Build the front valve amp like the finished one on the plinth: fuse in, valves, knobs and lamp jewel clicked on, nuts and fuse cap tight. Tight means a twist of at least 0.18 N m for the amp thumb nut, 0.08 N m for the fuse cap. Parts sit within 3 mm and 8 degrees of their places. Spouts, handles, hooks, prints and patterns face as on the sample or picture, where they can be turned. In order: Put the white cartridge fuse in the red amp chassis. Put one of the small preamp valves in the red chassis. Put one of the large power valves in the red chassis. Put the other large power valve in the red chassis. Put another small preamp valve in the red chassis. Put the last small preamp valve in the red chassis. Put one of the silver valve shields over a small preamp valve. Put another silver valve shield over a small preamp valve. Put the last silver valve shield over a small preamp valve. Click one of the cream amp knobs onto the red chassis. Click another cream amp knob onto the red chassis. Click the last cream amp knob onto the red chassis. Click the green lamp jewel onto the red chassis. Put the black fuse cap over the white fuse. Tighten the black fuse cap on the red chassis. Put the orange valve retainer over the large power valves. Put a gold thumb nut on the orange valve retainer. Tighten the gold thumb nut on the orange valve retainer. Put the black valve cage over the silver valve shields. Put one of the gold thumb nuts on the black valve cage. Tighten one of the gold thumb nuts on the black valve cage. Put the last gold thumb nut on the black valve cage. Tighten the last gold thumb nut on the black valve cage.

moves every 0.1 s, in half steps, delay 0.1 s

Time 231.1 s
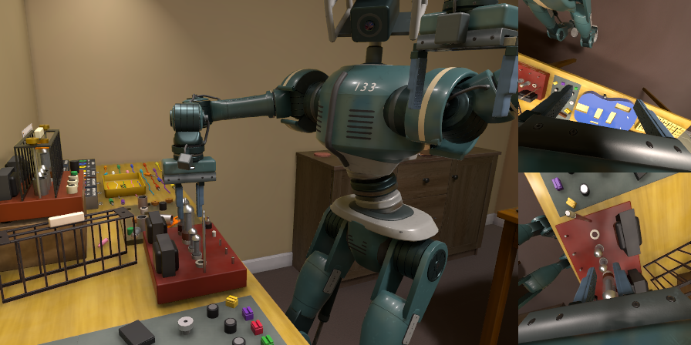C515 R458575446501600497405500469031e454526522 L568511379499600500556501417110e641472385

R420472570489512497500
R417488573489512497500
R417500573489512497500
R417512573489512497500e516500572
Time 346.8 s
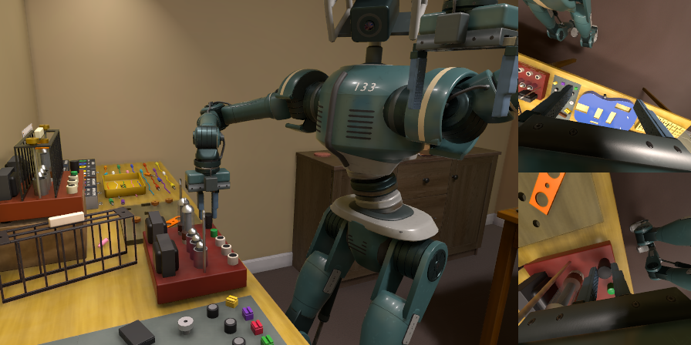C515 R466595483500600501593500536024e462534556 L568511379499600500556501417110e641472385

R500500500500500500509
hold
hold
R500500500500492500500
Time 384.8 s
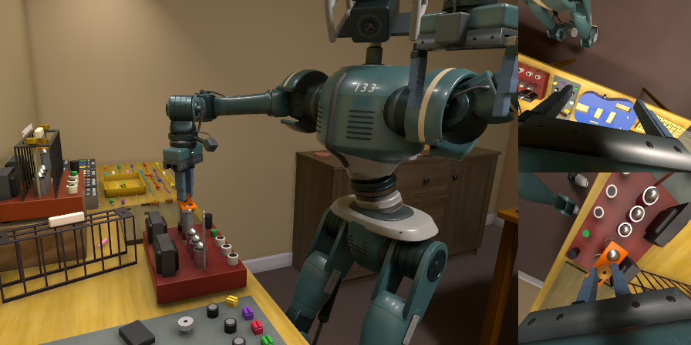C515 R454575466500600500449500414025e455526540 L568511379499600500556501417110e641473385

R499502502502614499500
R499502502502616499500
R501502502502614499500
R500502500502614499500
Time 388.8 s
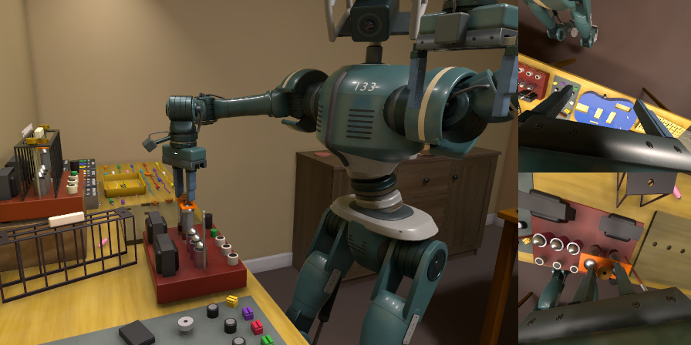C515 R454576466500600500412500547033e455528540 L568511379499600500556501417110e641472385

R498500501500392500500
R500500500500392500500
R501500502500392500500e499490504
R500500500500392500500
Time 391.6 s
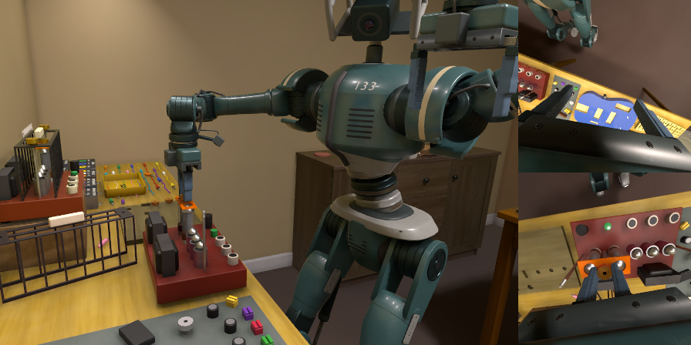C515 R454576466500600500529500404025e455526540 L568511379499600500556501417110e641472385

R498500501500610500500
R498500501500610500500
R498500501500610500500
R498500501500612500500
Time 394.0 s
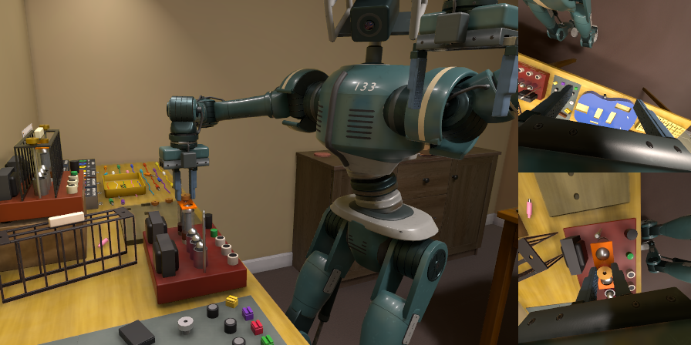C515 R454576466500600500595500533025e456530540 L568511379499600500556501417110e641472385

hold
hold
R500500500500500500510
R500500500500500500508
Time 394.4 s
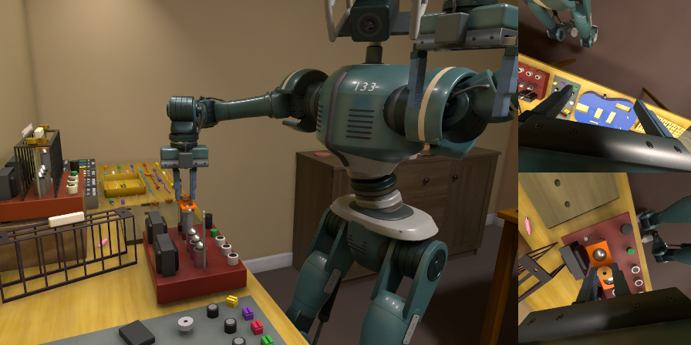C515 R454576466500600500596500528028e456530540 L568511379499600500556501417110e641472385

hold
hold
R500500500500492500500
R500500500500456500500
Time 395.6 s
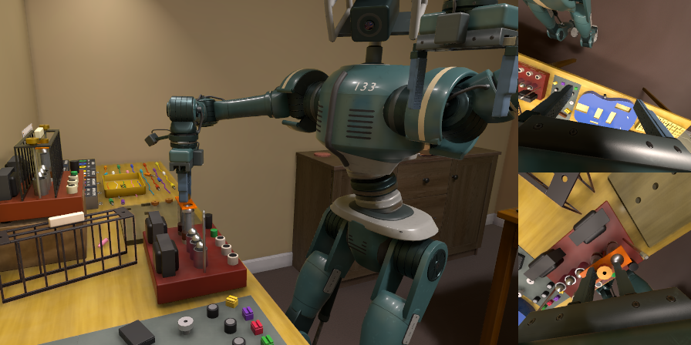C515 R454576466500600500481500598033e456528540 L568511379499600500556501417110e641472385

R500500500500392500500
R500500500500390500500
R498500501500390500500
R500500500500392500500
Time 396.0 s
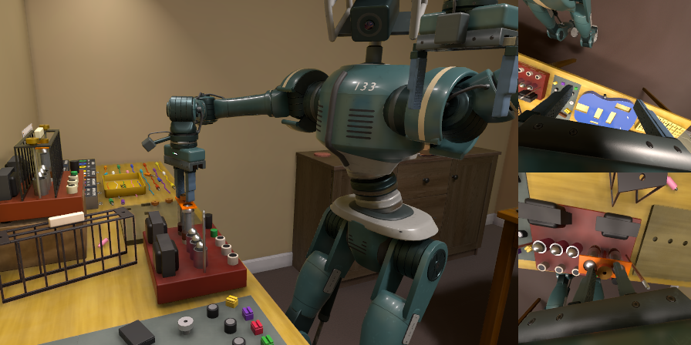C515 R454576466500600500417500556033e455527540 L568511379499600500556501417110e641472385

R500500500500392500500
R500500500500392500500
R500500500500392500500
R500500500499390498500
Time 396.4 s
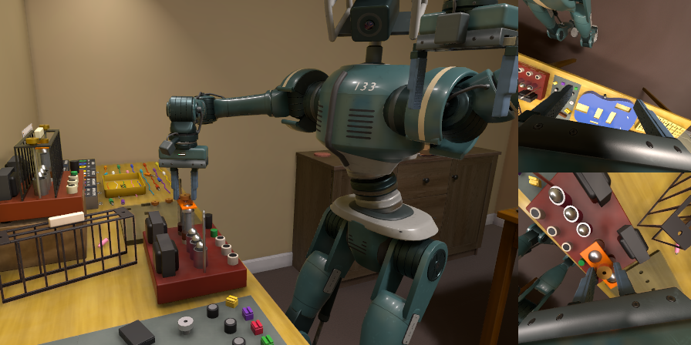C515 R454576466500600501402500481033e455527540 L568511379499600500556501417110e641472385

R500500500499390498500
R498500501500392500500
R500500500500392500500e499490502
R500498500500392500500
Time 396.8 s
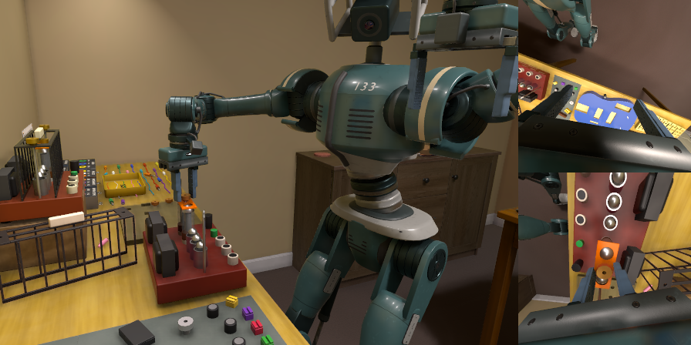C515 R454576466500600501444501417033e455526540 L568511379499600500556501417110e641472385

R500498500500392500500
R500500500498390501500
R500500500500390500500
R500500500500392500500
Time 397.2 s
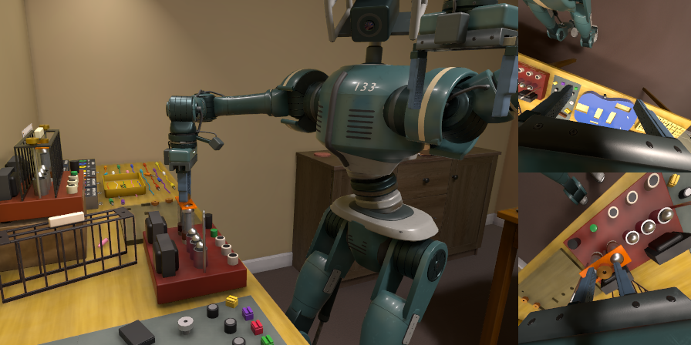C515 R454576466500600501519501402033e455525540 L568511379499600500556501417110e641472385

R500500500500390500500
R500500500500390500500
R500500500500398500500
R500500500500436500500
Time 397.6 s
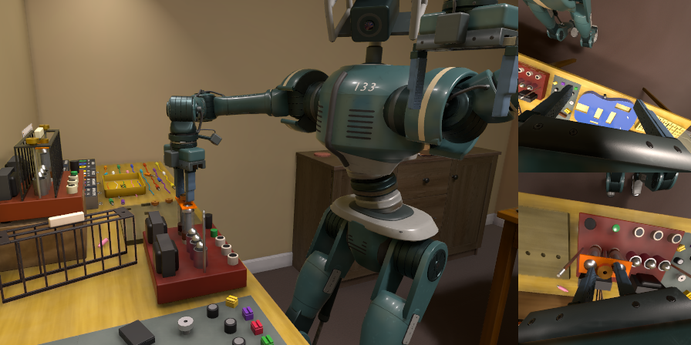C515 R454576466500600500582500442033e455525540 L568511379499600500556501417110e641472385

R500500500500474500500
hold
R500500500500500500467
hold
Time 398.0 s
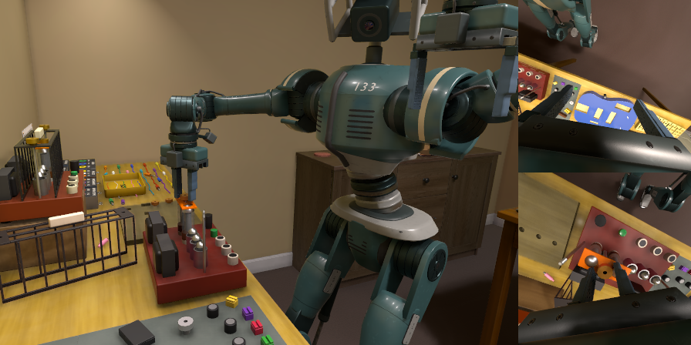C515 R454576466500600500588500452032e455525540 L568511379499600500556501417110e641472385

hold
hold
R498500501500508500500
R498502501500544500500e499494498
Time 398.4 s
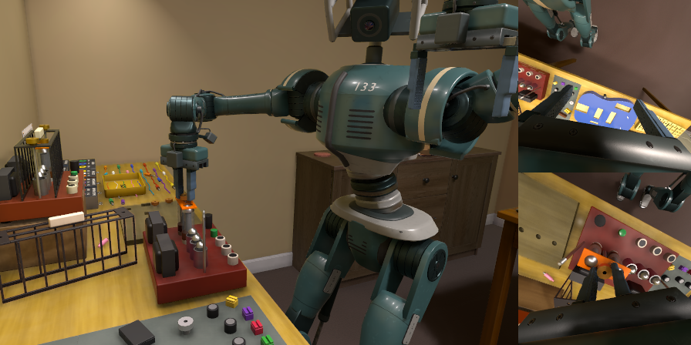C515 R454576466500600500587500451025e455525540 L568511379499600500556501417110e641472385

R498502501500584500500
R498502501500606500500
R498502501500610500500
R498502501500608500500
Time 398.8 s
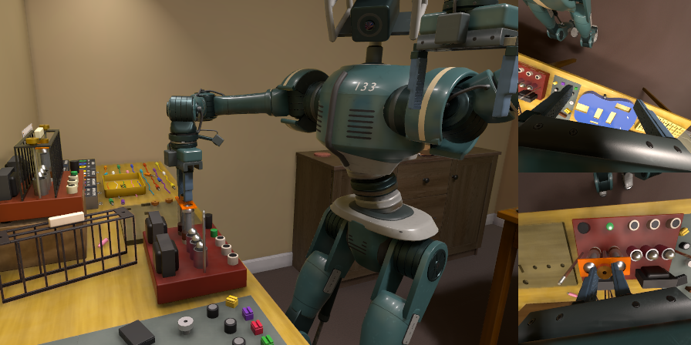C515 R454576466500600500537500407025e455525540 L568511379499600500556501417110e641472385

R498502501500608500500
R498502501500608500500
R500502500500610500500
R500502500500610500500e499496498
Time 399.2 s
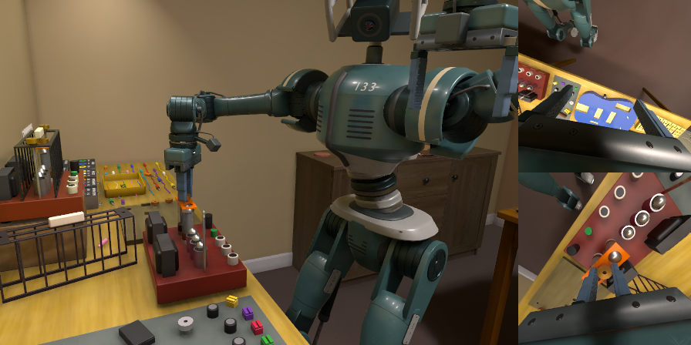C515 R454576466500600500460500408025e455526540 L568511379499600500556501417110e641472385

R500502500500608500500
R498502501500610500500
R498502501499610498500
R498502501499610498500
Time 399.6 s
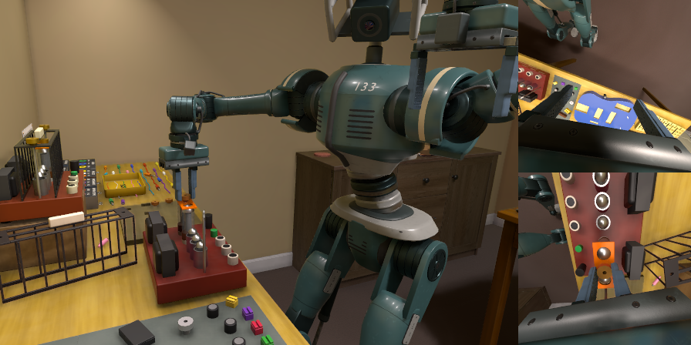C515 R454576466500600500407500463025e455526540 L568511379499600500556501417110e641472385

R500502500500608500500
R498502501502610499500
R498502501502610499500
R498502501500608500500
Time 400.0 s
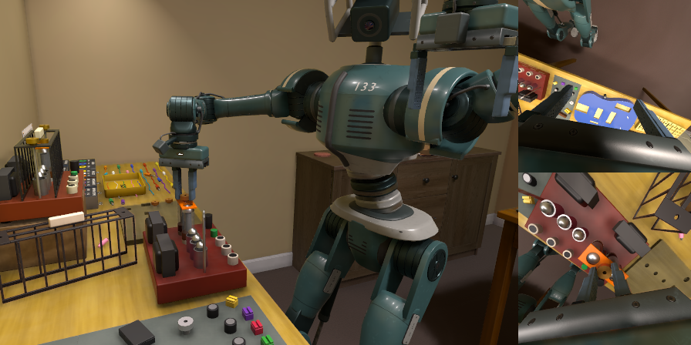C515 R454576466500600500408500540025e455528540 L568511379499600500556501417110e641472385

R498502501500608500500
R498502501500610500500e500498500
R498502501500610500500
R498502501500608500500
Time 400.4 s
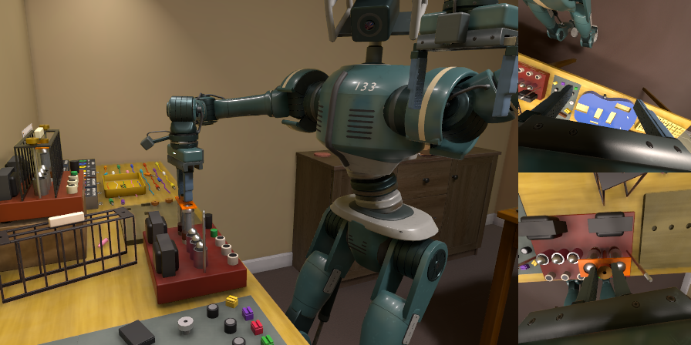C515 R454576466500600500463500593025e456528540 L568511379499600500556501417110e641472385

R498502501500608500500
R498502501500608500500
R498502501500610500500
R498502501500610500500
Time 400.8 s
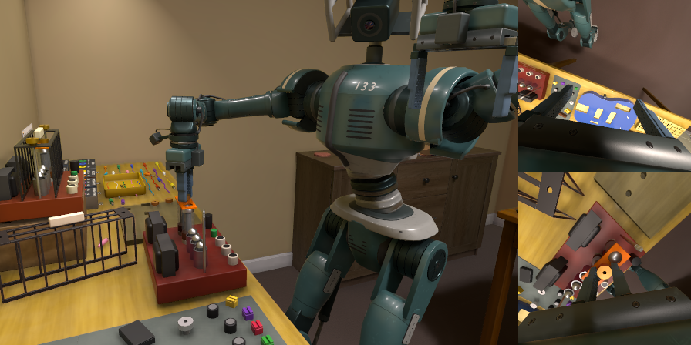C515 R454576466500600500539500592025e456529540 L568511379499600500556501417110e641472385

R498502501500608500500
R498502501500610500500e500502500
R498502501500602500500
R498502501500566500500
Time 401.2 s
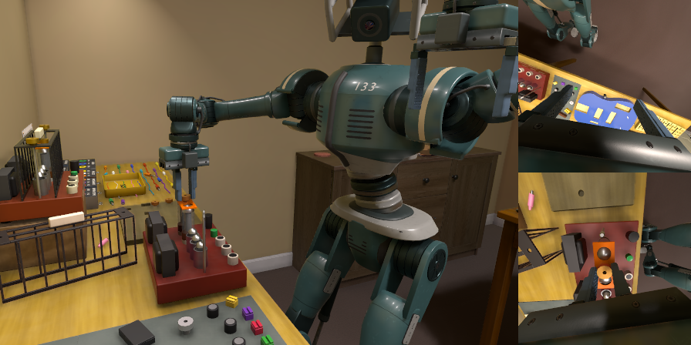C515 R454576466500600500592500539025e456530540 L568511379499600500556501417110e641472385

hold
hold
hold
R498502501500500500510
R498502501500500500508
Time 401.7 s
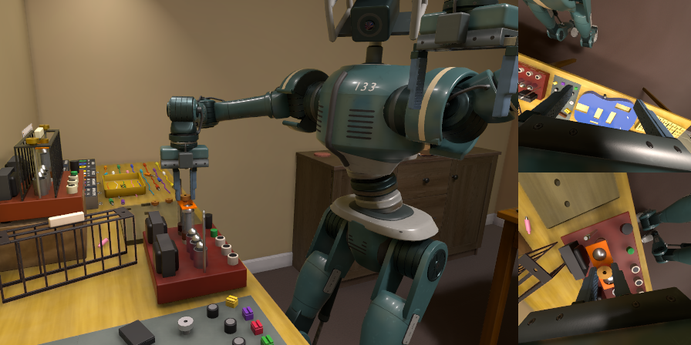C515 R454576466500600500596500528025e456530540 L568511379499600500556501417110e641472385

R500500500
hold
R502498499500476500500
R500500500500434500500
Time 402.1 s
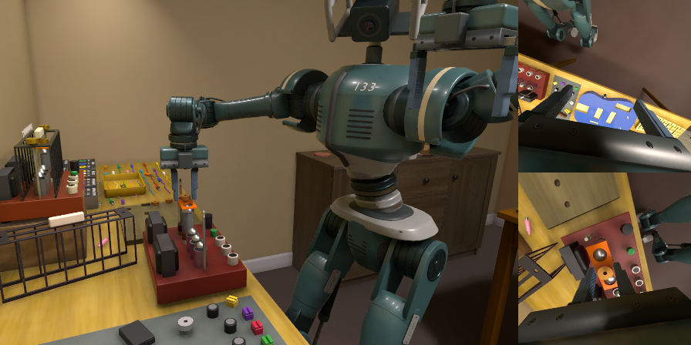C515 R454576466500600501596500529033e456530540 L568511379499600500556501417110e641472385

R500500500500402500500
R500500500500392500500
R500500500500392500500
R500500500500390500500
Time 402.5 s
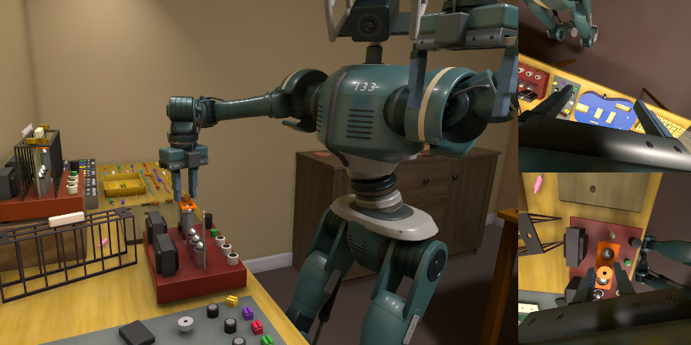C515 R454576466500600500556500583033e456530540 L568511379499600500556501417110e641472385

R500500500500392500500e499490502
R500500500500392500500
R500500500500390500500
R500500500500390500500
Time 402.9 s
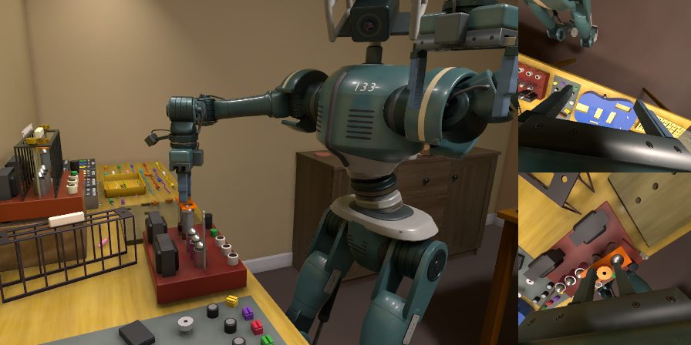C515 R454576466500600501481499598033e456528540 L568511379499600500556501417110e641473385

R500500500500390500500
R500500500499392498500
R500500500499392498500
R500500500498392501500
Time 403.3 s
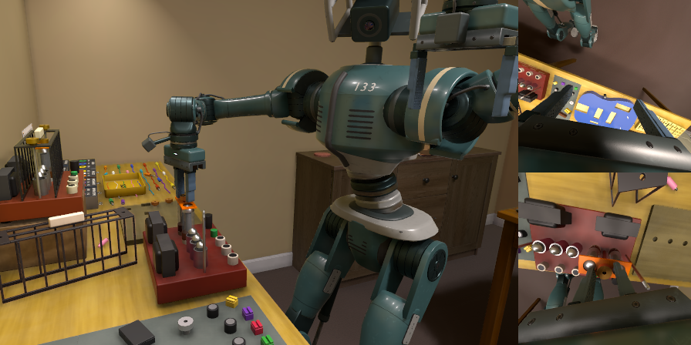C515 R454576466501600501417500556033e455528540 L568511379499600500556501417110e641472385

R500500500498392501500
R500500500500392500500e499488502
R500500500500392500500
R498500501500390500500
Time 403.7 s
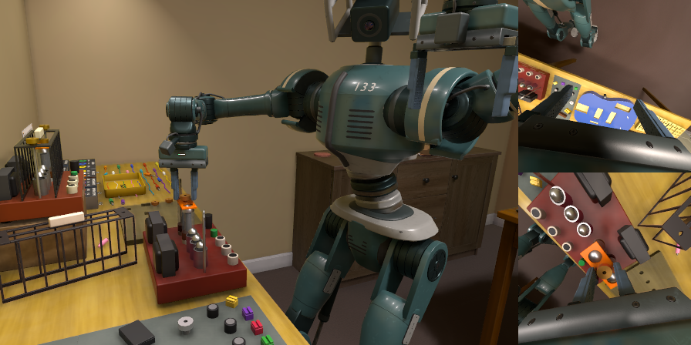C515 R454576466500600500402500481033e455526540 L568511379499600500556501417110e641472385

R500502500500390500500
R500500500500392500500
R500500500500392500500
R500500500500392500500
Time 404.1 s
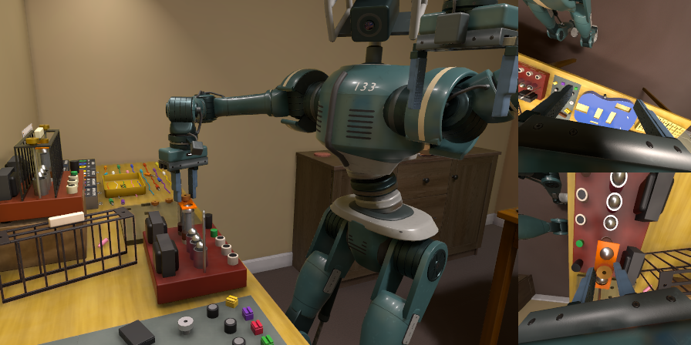C515 R454576466500600501444501417033e455526540 L568511379499600500556501417110e641472385

R500500500500392500500
R500500500500392500500
R500500500500390500500
R500500500500390500500
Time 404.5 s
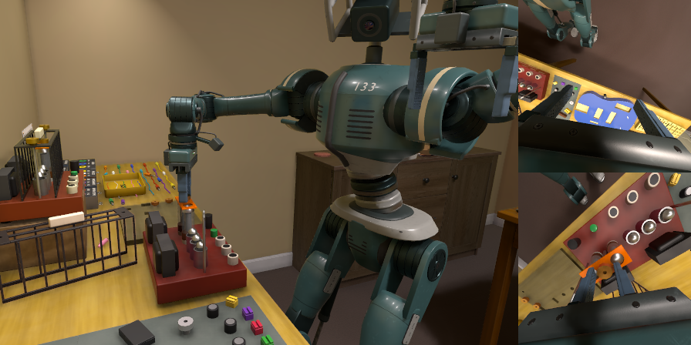C515 R454576466500600501519501402033e455526540 L568511379499600500556501417110e641472385

R500500500500392500500
R500500500500392500500e499488504
R500500500500414500500
R500498500500456500500
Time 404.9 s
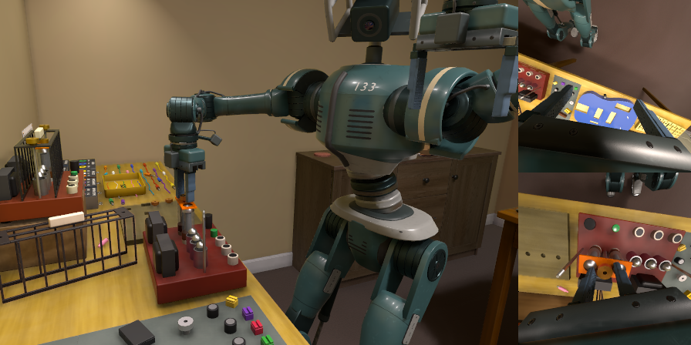C515 R454576466500600501582501443033e455524540 L568511379499600500556501417110e641472385

R500500500500488500500
hold
R500500500500500500467
hold
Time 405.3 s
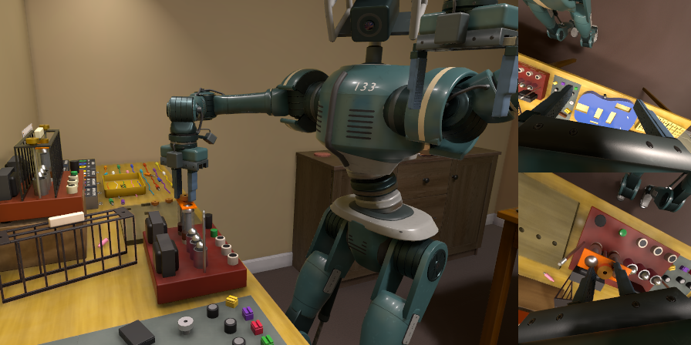C515 R454576466500600501588501452033e455524540 L568511379499600500556501417110e641472385

hold
hold
R498500501500524500500
R498500501500566500500
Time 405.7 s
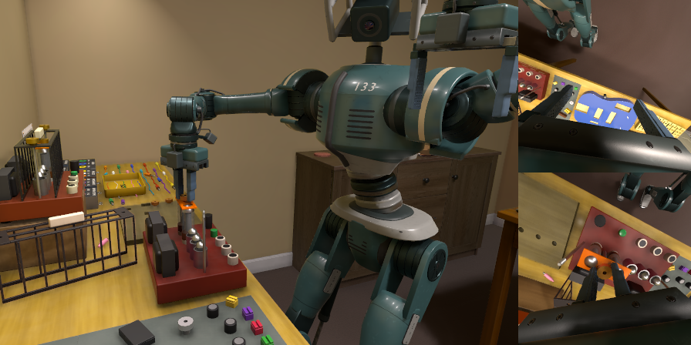C515 R454576466500600500587500451025e455524540 L568511379499600500556501417110e641472385

R498500501500596500500
R498500501500608500500
R498500501500610500500
R498500501500610500500
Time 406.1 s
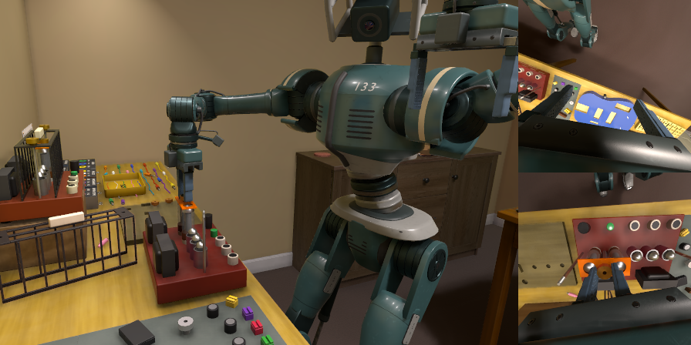C515 R454576466500600500537500407025e455525540 L568511379499600500556501417110e641472385

R498500501500610500500
R498500501500610500500
R498500501500610500500
R498500501500608500500e500498500
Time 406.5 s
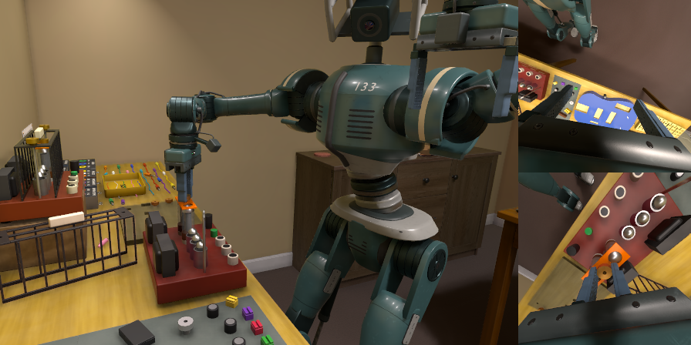C515 R454576466500600500461500408025e455526540 L568511379499600500556501417110e641472385

R498500501500610500500
R498500501500610500500
R498500501500610500500
R498500501500610500500
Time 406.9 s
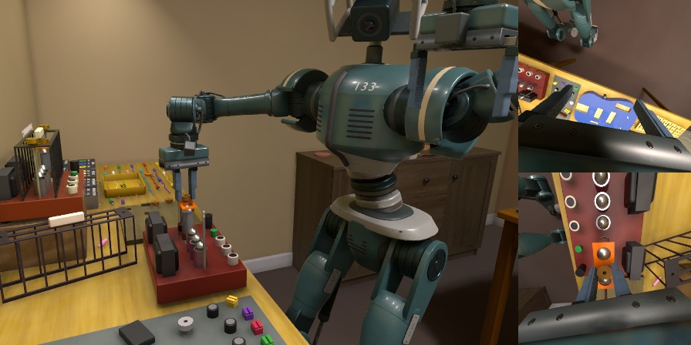C515 R454576466500600500407500463025e455527540 L568511379499600500556501417110e641472385

R498500501500608500500
R498500501500610500500
R498500501500610500500e499498498
R498500501500608500500
